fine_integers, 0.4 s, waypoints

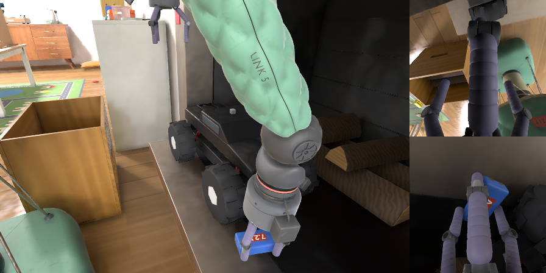R 525 -436 50, 3 13 -99, -54 83 9, 58. L 611 31 375, 0 0 -100, 0 -100 0, 102. Camera 258 -621 426, 54 72 -44, 80 -60 0
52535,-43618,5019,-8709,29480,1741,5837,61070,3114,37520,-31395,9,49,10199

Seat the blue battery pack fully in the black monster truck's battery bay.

44777,-36883,8545,-18329,25321,1823,4535,61068,3141,37523,-31406,10,16,10200
